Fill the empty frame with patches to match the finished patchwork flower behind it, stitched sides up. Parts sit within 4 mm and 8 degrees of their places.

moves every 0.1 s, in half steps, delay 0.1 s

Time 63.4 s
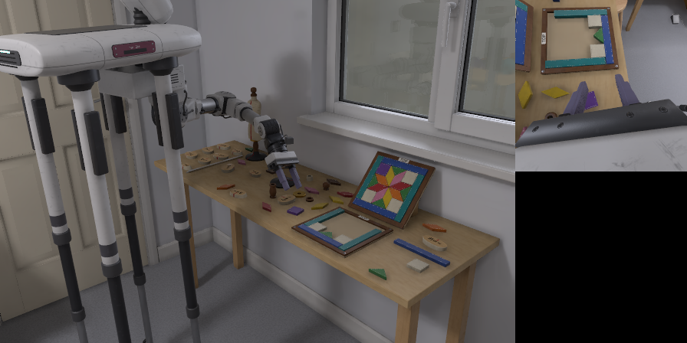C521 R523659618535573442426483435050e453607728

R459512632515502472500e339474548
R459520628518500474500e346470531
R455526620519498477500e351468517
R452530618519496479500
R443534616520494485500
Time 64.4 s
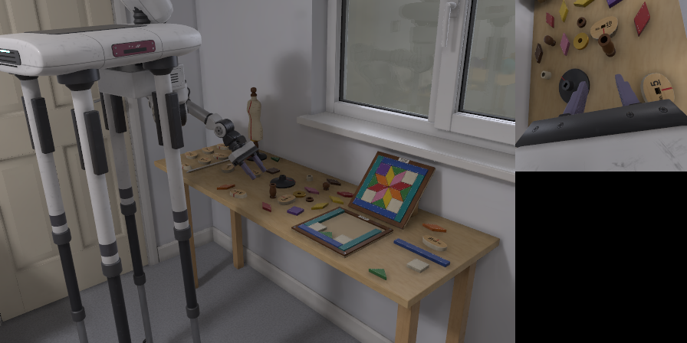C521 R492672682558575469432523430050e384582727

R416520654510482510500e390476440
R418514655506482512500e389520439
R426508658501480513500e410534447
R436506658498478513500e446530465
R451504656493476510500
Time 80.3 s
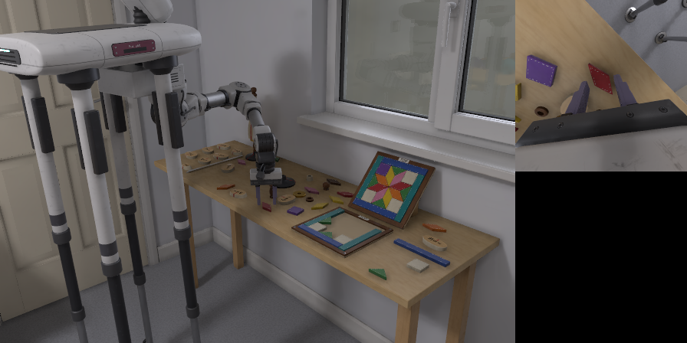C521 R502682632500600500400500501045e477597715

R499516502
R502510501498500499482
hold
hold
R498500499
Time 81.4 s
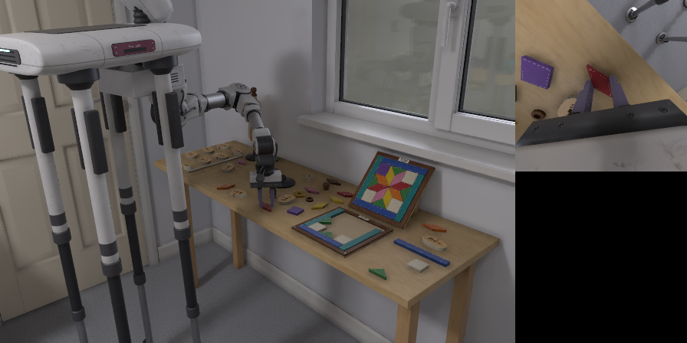C521 R502684632500600500400500501030e477599715

R501476498
R509460494500498500500
R519450487502494501500
R540454467502484501500
R563466444500476500500
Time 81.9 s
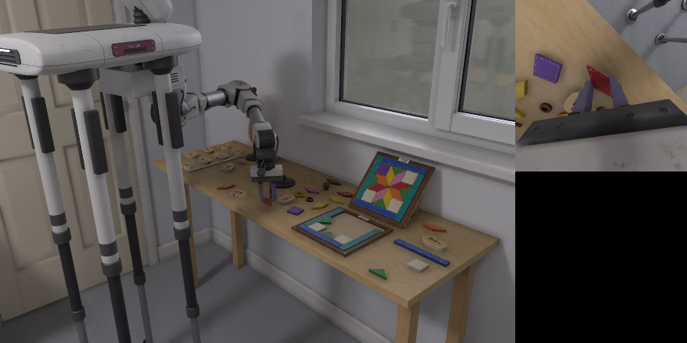C521 R504676630500600500400500498030e480594713

R588484423500468500500
R605496410500460500500
R614502400500456500500
R616502398500456500500
R614502400500458500500
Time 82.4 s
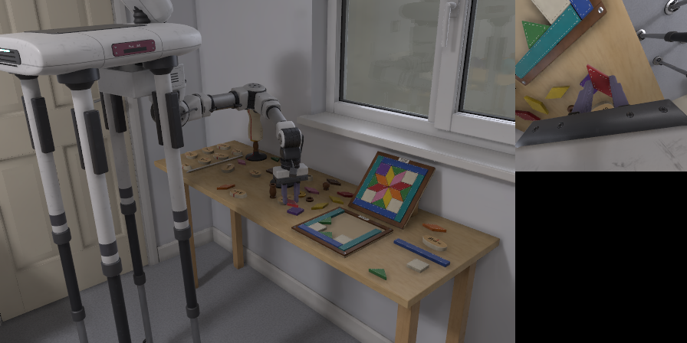C521 R529673609499600500406499467030e498597689

R608506405500458500500
R590516421500466497500e536526400
R569524441500474497500
R544526465500484497500
R525518481500490497500
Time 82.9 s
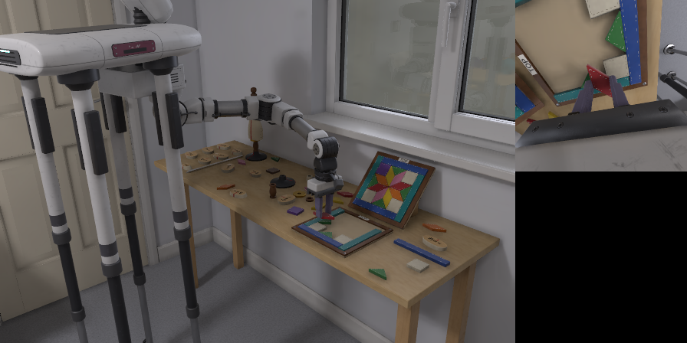C521 R551676590499600500419499441030e507602667

R509512494
hold
hold
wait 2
R500504500
R500510500
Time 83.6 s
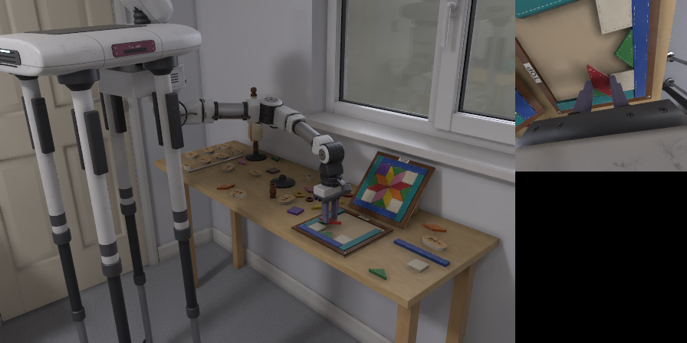C521 R553678588500600500421500439030e507603666

R500516500
R500516500
R497512500
R497508500
hold
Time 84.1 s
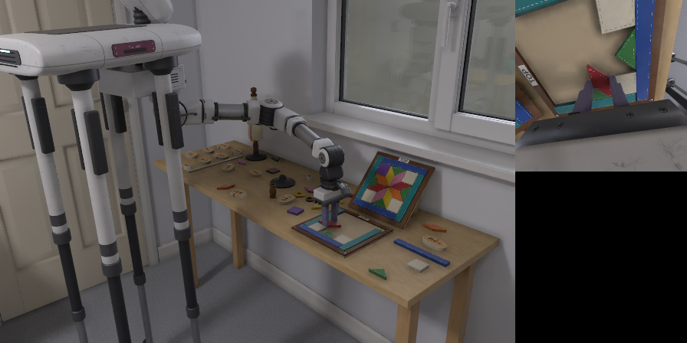C521 R553681588500600500421500439030e507605665

hold
hold
R500500500500500500505
hold
hold
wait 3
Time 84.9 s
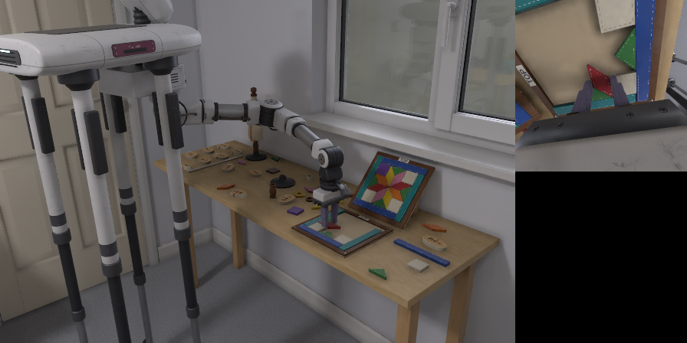C521 R553681588500600500421500439035e507605665

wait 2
R500490500
R500476503
R498458510502502501500
R494448523502502501510
R483452549503504502500
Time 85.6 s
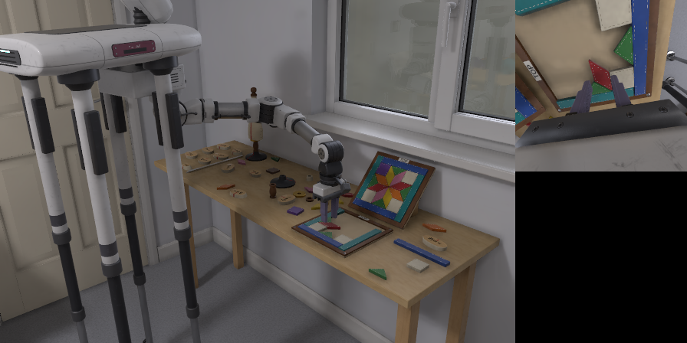C521 R552674590500600501420500440035e507601668

R475464578505506503500
R463482608508508506500
R456492628510510507500
R450500638510512507500
R447500641510512507500
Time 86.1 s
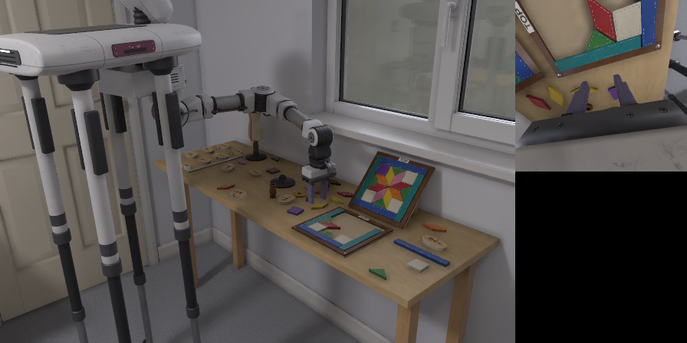C521 R543669617496600507416501446045e498595690

R444500642510512507500
R444500642511512508500
R444500642513512506500
R443500641513512506500
R441498640511512505500e409478578
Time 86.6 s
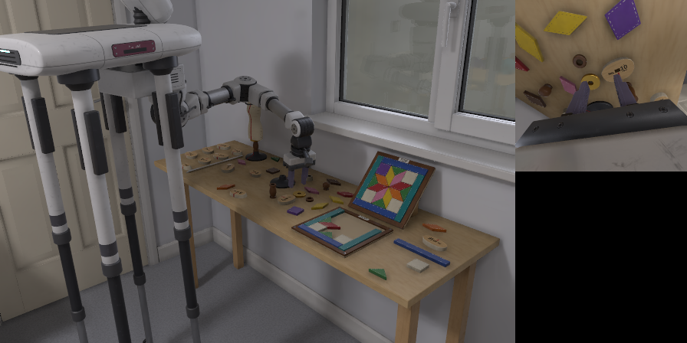C521 R528669652492598516411501455045e479589713

R441500637511512505500
R441500637511512505500
R441498637513512506500
R438498637513512506500
R436500636511512505500
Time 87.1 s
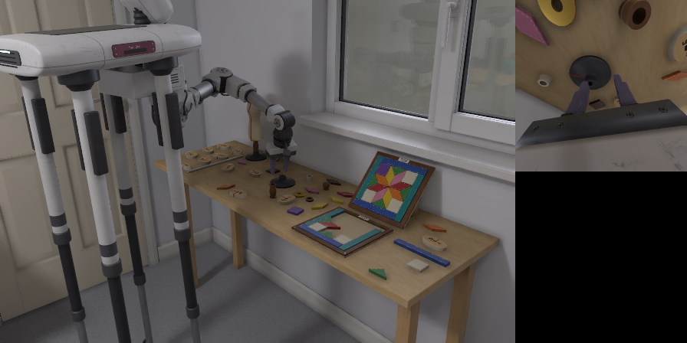C521 R512669686490596527407500465045e454582727

R436500636512512504500
R436498633512512504500
R434498632512512504500
R434500632512512504500
R433500634512512504500
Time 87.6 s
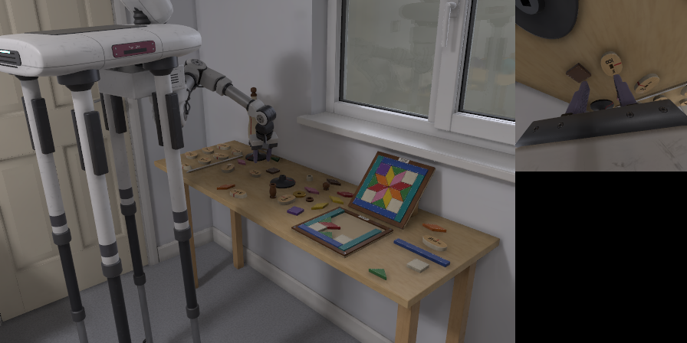C521 R495669720490592537403500475045e427574732

R432500631512512504500e403482498
R433508627512510501500
R436520619512510501500
R448540598509508501500
R461554573506508502500
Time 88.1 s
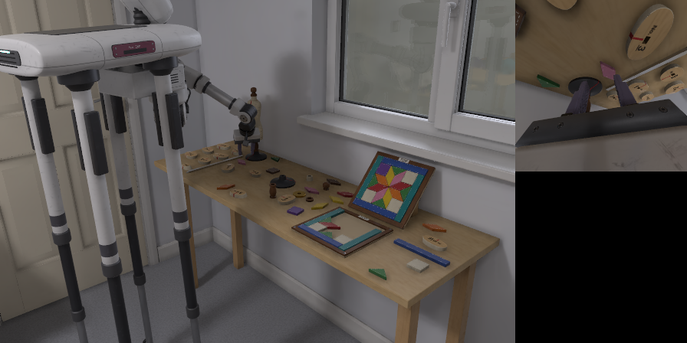C521 R478673751492588546401500484045e407572731

R477550543504504501500
R488534521503502500500
R497516505
R500506500
hold
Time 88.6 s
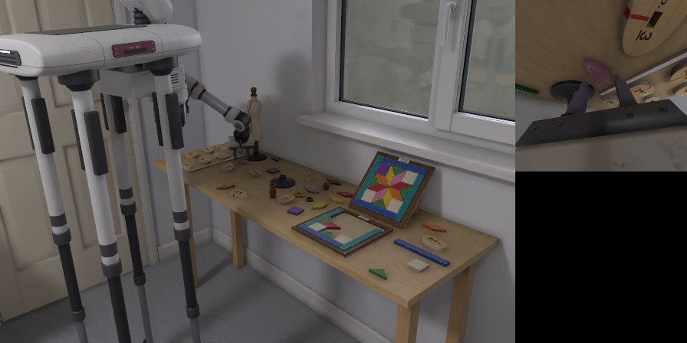C521 R475680757493588548401500486045e405577732

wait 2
R498506499
R498512499
R498514499
R500508500500500500482
R500504500
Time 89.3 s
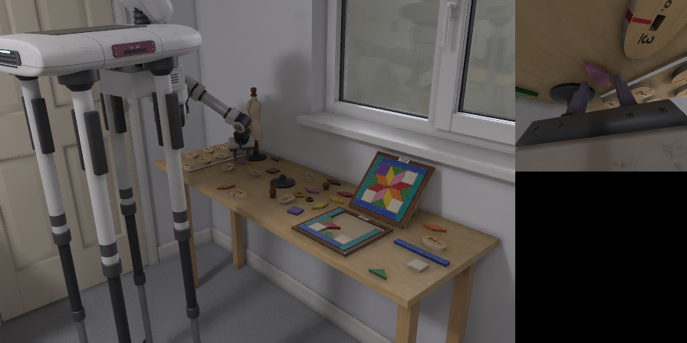C521 R475682756493587548401500486045e405578732

hold
hold
hold
hold
R500498500
